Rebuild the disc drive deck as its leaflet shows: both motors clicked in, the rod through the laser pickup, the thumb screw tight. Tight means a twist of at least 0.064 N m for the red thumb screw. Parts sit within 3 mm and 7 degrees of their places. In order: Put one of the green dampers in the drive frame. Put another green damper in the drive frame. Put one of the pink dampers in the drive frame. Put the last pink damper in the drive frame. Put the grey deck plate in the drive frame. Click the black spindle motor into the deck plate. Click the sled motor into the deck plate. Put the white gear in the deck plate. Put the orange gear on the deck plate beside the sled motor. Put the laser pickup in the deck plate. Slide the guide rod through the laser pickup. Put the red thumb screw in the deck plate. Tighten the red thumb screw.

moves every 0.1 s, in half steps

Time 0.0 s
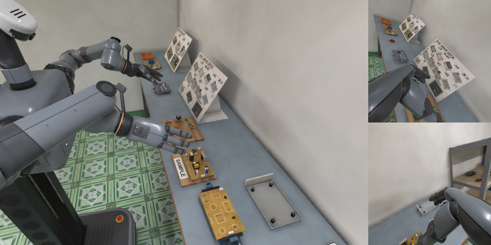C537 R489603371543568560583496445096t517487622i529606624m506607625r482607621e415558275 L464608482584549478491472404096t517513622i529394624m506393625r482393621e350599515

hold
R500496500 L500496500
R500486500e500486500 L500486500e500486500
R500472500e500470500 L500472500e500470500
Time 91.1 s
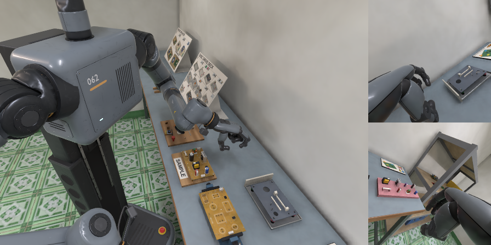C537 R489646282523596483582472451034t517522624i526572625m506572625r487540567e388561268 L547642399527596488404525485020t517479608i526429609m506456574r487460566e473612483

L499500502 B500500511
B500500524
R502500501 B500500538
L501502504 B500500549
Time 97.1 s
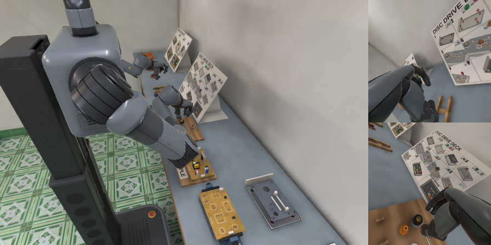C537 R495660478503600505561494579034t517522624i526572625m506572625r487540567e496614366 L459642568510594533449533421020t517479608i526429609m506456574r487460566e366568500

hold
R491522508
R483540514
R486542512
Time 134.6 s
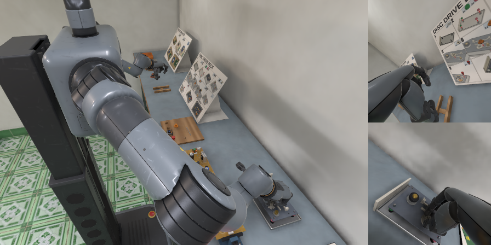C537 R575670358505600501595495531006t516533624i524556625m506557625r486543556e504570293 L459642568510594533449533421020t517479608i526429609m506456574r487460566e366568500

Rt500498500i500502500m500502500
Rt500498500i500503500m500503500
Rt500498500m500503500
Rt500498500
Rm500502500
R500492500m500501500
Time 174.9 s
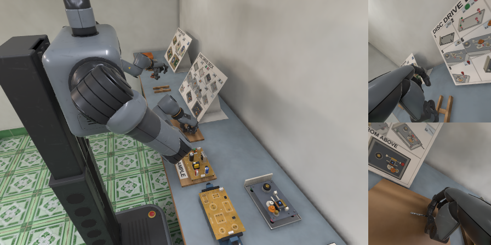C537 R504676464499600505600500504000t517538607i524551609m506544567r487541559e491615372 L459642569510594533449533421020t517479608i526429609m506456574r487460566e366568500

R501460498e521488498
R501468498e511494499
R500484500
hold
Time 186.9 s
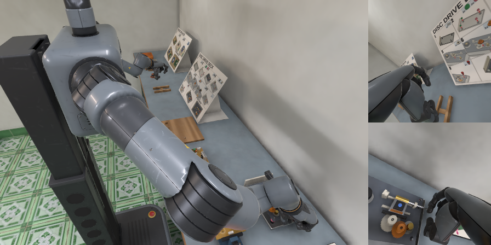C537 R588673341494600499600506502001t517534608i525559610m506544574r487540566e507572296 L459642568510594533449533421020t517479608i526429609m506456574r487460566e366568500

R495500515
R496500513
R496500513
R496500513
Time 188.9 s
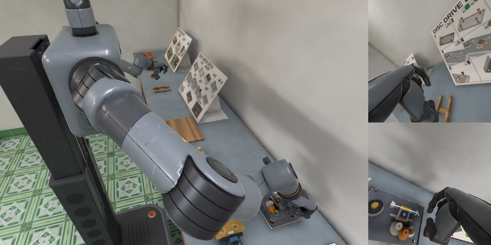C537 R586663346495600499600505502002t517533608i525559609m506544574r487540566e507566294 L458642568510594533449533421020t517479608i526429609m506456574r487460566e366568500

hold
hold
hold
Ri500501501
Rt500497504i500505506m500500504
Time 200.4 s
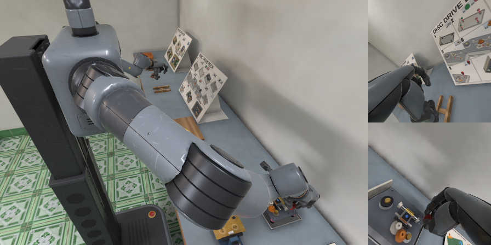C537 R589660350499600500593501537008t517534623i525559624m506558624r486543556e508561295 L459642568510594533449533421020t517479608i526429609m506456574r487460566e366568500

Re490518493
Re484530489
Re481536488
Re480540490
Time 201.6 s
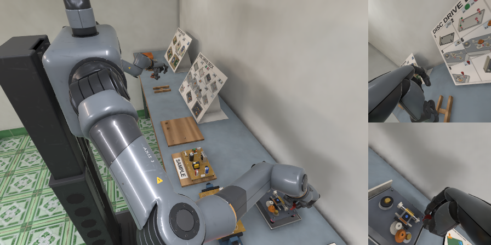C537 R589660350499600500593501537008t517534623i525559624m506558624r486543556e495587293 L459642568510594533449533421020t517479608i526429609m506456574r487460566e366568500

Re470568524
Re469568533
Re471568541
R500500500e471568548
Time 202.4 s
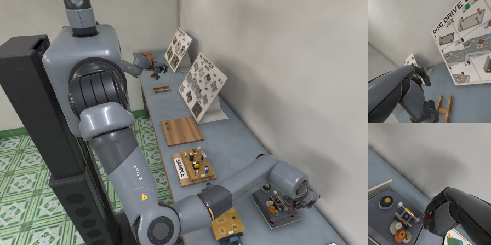C537 R589660350499600500593501537008t517534623i525559624m506558624r486543556e485611307 L459642569510594533449533421020t517479608i526429609m506456574r487460566e366568500

hold
hold
R500502500500484500500
R500504500500470500500
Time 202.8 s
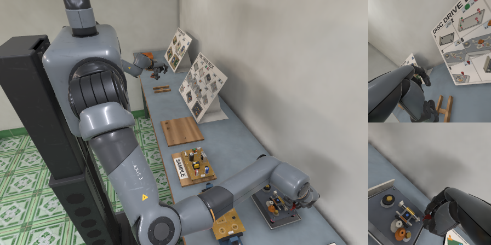C537 R588661350499600500590501544008t517534623i525559624m506558624r486543556e485610306 L459642569510594533449533421020t517479608i526429609m506456574r487460566e366568500

R501504498500464500500
R500506500500464500500
R500506500500464500500
R500504500500466500500
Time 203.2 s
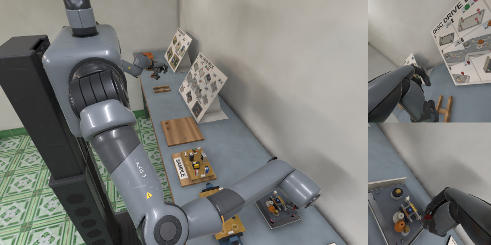C537 R589662350499600499577501564008t517534623i525559624m506558624r486543556e489605303 L459642568510594533449533421020t517479608i526429609m506456574r487460566e366568500

R500502500500480500500
hold
Rt500515495m500492496
R500498500502500501500
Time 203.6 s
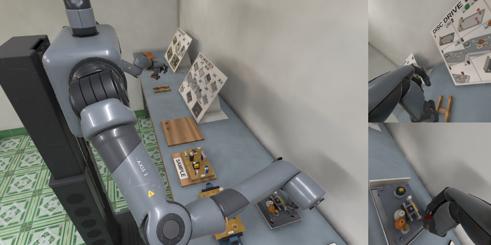C537 R589662350500600499571501571008t517534623i525559624m506558624r486543556e490604303 L459642568510594533449533421020t517479608i526429609m506456574r487460566e366568500

hold
hold
hold
hold
R498504499
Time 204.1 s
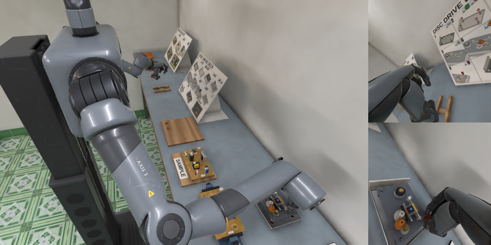C537 R589662350499600500571500571008t516534623i525559624m506558624r486543556e490604303 L459642568510594533449533421020t517479608i526429609m506456574r487460566e366568500

R496508499498502501500
R496510499
R500510500
R501512498
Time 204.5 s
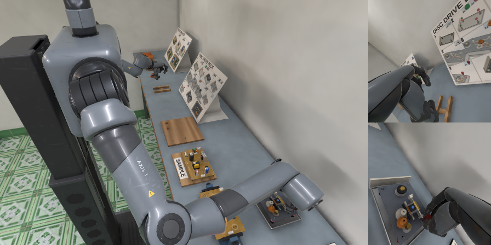C537 R588664350499600499571502570008t516534623i525559624m506558624r486543556e490604303 L459642568510594533449533421020t517479608i526429609m506456574r487460566e366568500

R500510500
R500508500
R500508500
R500506500
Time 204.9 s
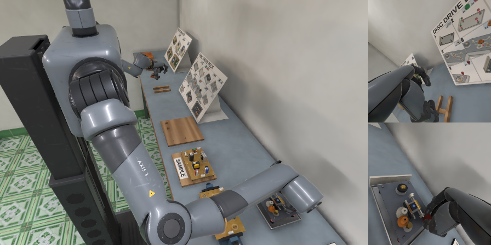C537 R588666350499600499571502570008t516534623i525559624m506558624r486543556e490605304 L459642568510594533449533421020t517479608i526429609m506456574r487460566e366568500

R500504500
R500506500
R500508500
hold
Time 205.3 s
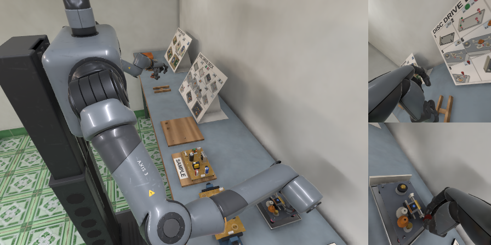C537 R588666350499600499571501570007t516534623i525558624m506558624r486543556e490605304 L458642568510594533449533421020t517479608i526429609m506456574r487460566e366568500

R498508499500500500500
hold
hold
R502506499
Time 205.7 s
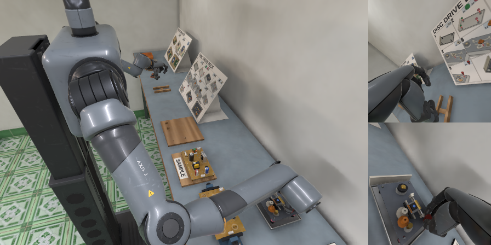C537 R588666350500600499571501570007t516534623i525558624m506558624r486543556e490605304 L458642568510594533449533421020t517479608i526429609m506456574r487460566e366568500

R504504499
R501504502
R499504504
R496504501
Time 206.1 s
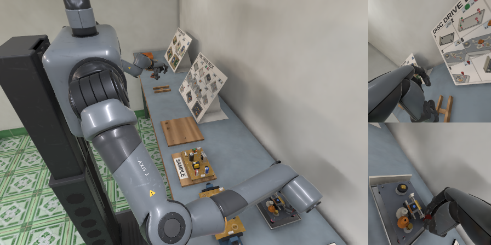C537 R588667350499600499571502570008t516534623i525558624m506558624r486543556e490605304 L459642568510594533449533421020t517479608i526429609m506456574r487460566e366568500

R496500499
R494500498
R497500497
R499500496
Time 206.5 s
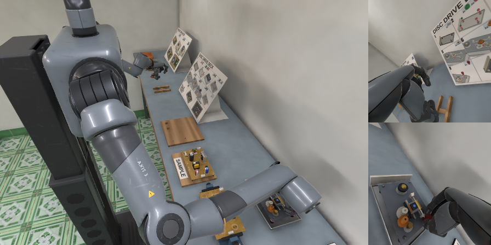C537 R588667350499600499571501570008t516534623i525558624m506558624r486543556e490605304 L459642568510594533449533421020t517479608i526429609m506456574r487460566e366568500

R501500496t502515495
R503500497
R505500497
R504500501
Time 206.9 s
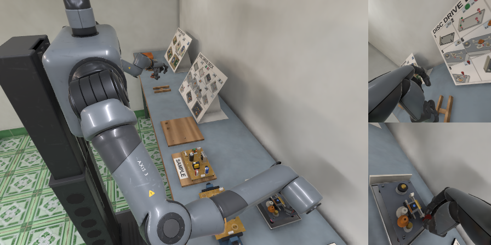C537 R588667350499600499571501570008t517534623i525559624m506558624r486543556e490605304 L458642568510594533449533421020t517479608i526429609m506456574r487460566e366568500

R503500503
R501500502
R499502502t501512496i500494498m500493497
R498502499t501511497m500494498
R498504499500506500500
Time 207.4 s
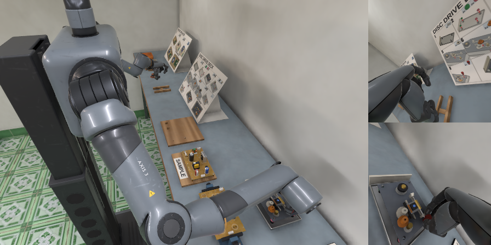C537 R588667350499600499572501570008t517534623i525559624m506558624r486543556e490605304 L459642568510594533449533421020t517479608i526429609m506456574r487460566e366568500

R498504499500542500500
R499504502500580500500t502514496i500493498m500492497e457550531
R499504502500602500500t502516495m500491496
R500504500500610500500
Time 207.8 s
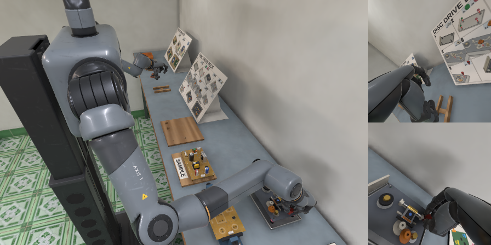C537 R588667350498600499598502519008t517534623i525559624m506558624r486543556e484614310 L458642568510594533449533421020t517479608i526429609m506456574r487460566e366568500

R502506501500614500500t502515495i499492497
R502506501498614499500
R502506501498614499500
R502506499498610499500
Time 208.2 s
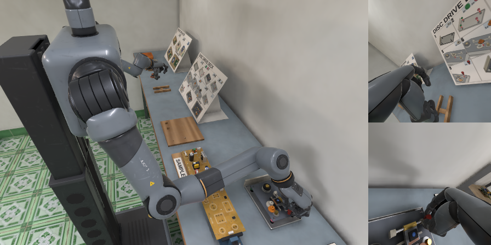C537 R589667350499600500580501440007t517534623i525558624m506558624r486543556e484622331 L458642569510594533449533421020t517479608i526429609m506456574r487460566e366568500

R500504500498576499500
R500504500498532501500
hold
hold
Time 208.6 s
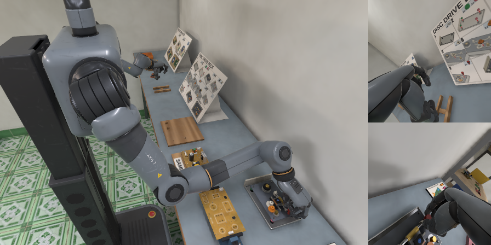C537 R589667350499600499564500423007t517534623i525558624m506558624r486543556e489621340 L459642568510594533449533421020t517479608i526429609m506456574r487460566e366568500

R500504500500500500500
Rt501512496i500494498m500494497
Rt500504499i500498499m500498499
Rt500499500i500501500m500501500
Rt500499500i500501500m500501500
Rt500498500i500502500m500502500
Rt500498500i500502500m500502500
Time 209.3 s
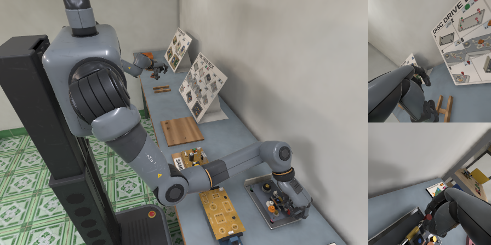C537 R589667350499600499564500423012t517532623i525560624m506560624r486543556e489621340 L459642568510594533449533421020t517479608i526429609m506456574r487460566e366568500

Rt500497500i500503500m500503500
Rt500497500m500503500
Rm500502500
hold
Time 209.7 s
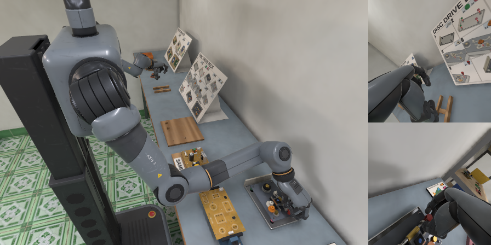C537 R589667350499600499564501423018t517529623i525563624m506563624r486543556e489621340 L459642568510594533449533421020t517479608i526429609m506456574r487460566e366568500

R501500498500492500500m500501500r500499502
R499500498500454500500i500501500m500502500r500499505e478504454
R498500499500414500500i500502500r500499505
R496500499502392501500r500499505
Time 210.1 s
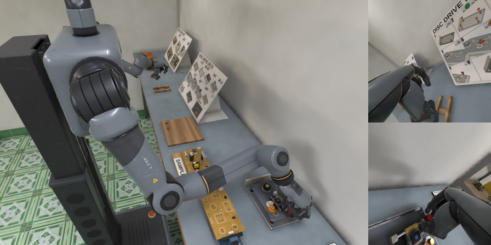C537 R589668351498600499585501447019t517528623i525564624m506565624r487542560e484622332 L459642569510594533448533421020t517479608i526429609m506456574r487460566e366568500

R497498497502388501500r500499505e476478399
R499498498500388500500r500499505
R498498499500388500500i500500501
R499498502502390499500
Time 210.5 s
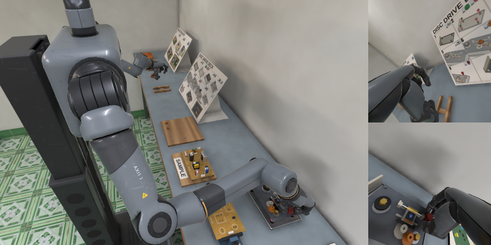C537 R588668350498600497596503527020t517528623i525565624m506565624r487540566e483615311 L459642568510594533449533421020t517479608i526429609m506456574r487460566e366568500

R501496498504398501500
R501496496504432501500
R501496498502472499500
R499498502
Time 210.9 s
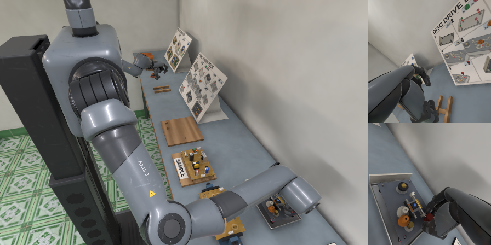C537 R588668350499600498571502570020t517528623i525565625m506565624r487540566e490605304 L459642568510594533449533421020t517479608i526429609m506456574r487460566e366568500

hold
hold
hold
hold
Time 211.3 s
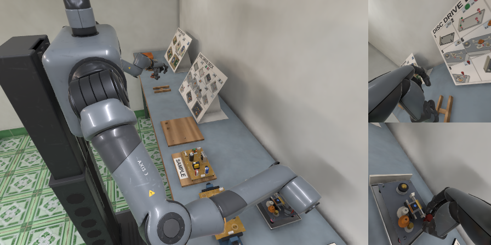C537 R588667350499600499571501570020t517528623i525565625m506565624r487540566e490605304 L459642568510594533449533421020t517479608i526429609m506456574r487460566e366568500

R502500499
hold
hold
R500496500502500501500
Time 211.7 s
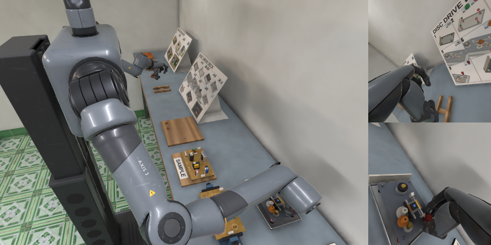C537 R588667350499600499572501570020t517528623i525565625m506565624r487540566e490605304 L459642568510594533449533421020t517479608i526429609m506456574r487460566e366568500

R498494499t500501501i500496500m500498501
Rt500504501i499494500m500496501
Rt500504500i499493499m500495500
R500498500t500506500i499493500m500494500
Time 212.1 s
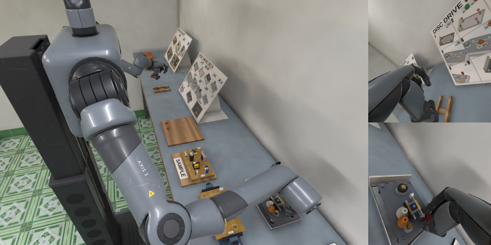C537 R588667350499600500572501570013t517531624i525560625m506562625r487540566e490605303 L459642568510594533449533421020t517479608i526429609m506456574r487460566e366568500

Rt500506500i500498500m500494500
Rt500501499i500498499m500499499
Rt501508497i500496498m500497498r500500499
Rt502514495i499492497m500494496r500500497
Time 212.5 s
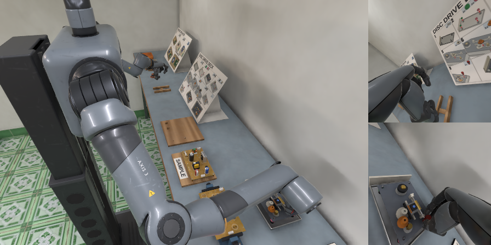C537 R588666350499600500572501570010t517532624i525558625m506560625r487540566e490605303 L459642568510594533449533421020t517479608i526429609m506456574r487460566e366568500

R500500500500506500500t501513496i499493498
R500500500500542500500t501513496i499492497r500500497
R502500501500580500500r500500497
R499500502500600500500t502514495m500493497e458564558
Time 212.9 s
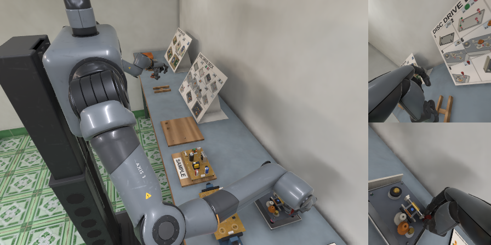C537 R588667350498600500589502546008t516533623i524557624m506559624r487540562e486609306 L459642568510594533449533421020t517479608i526429609m506456574r487460566e366568500

R501500502500610500500t502516495i499492497m500492497r500500497
R502500501498614499500t503518494i499491497
R504500501498614499500r500501497
R504500501498612499500
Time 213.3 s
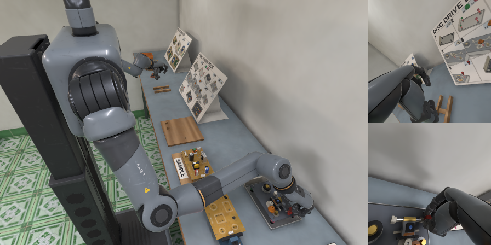C537 R589667350498600501594502467008t516534623i524557625m506559624r487541559e483621325 L459642568510594533449533421020t517479608i526429609m506456574r487460566e366568500

R502500501498608499500t502515495i499492497m500493497e543504592
R500500500498576499500t501506498i500497499m500497499r500499500
R499500502498532499500t500499500i500501500m500501500r500499501
Rt500499500
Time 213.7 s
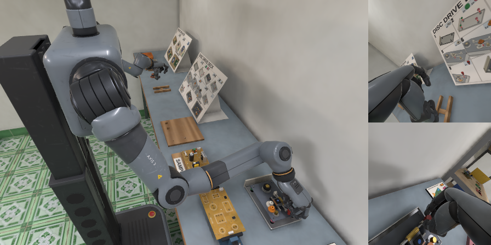C537 R589666350499600500563501423010t516533623i524558625m506560625r487541558e489621338 L459642569510594533449533421020t517479608i526429609m506456574r487460566e366568500

Rt500499500i500502500m500502500r500500501
Rt500498500i500502500m500502500
Rt500496500i500505500m500505500r500500501
Ri501507500r500500504
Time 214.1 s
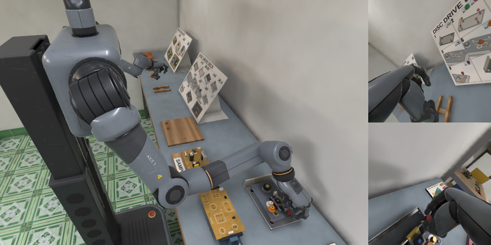C537 R589666350499600500564501423015t516530623i525561625m506563625r487541559e489621338 L459642568510594533449533421020t517479608i526429609m506456574r487460566e366568500

Rt501498500i500505500r500500505
Ri500502500r500500505
R501500498500498500500r500500504
R501500498500464500500
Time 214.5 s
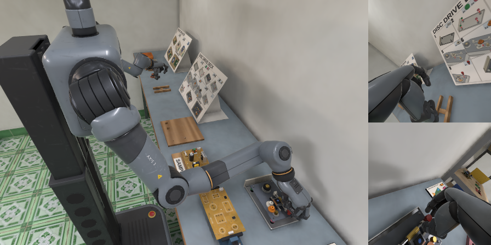C537 R589667350499600500564501423021t517528623i525566625m506566625r487540565e489621338 L459642568510594533449533421020t517479608i526429609m506456574r487460566e366568500

R500500500500418500500
R496498499500394500500e462494405
R497498497500388500500
R497498497500386500500
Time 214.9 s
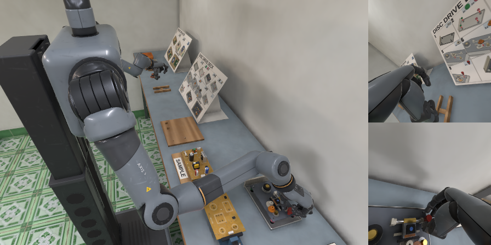C537 R589667350498600499598502481021t517528623i525566625m506566625r487540566e482620321 L458642568510594533449533421020t517479608i526429609m506456574r487460566e366568500

R498498499502388501500
R499498502502392499500
R500496500502394499500
R501496498502422501500
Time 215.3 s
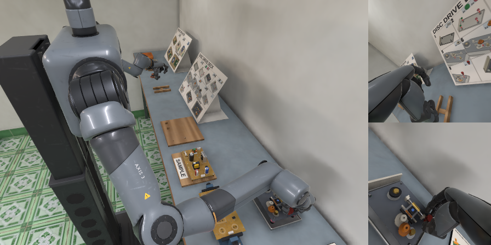C537 R588667350499600498581502558021t517528623i525566625m506566625r487540566e488607305 L459642568510594533449533421020t517479608i526429609m506456574r487460566e366568500

R501494498504464501500
R500498500
Ri500499500m500499500
Rt500504500i499495500m500494500
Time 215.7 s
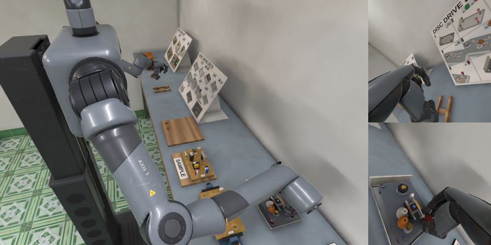C537 R588667350499600500571501570021t517528623i525565625m506566625r487540566e491604303 L459642568510594533449533421020t517479608i526429609m506456574r487460566e366568500

hold
Rt500504500i499494500m500494500
Rt500504500i499494500m500494500
Rt500499500i499494500m500494500
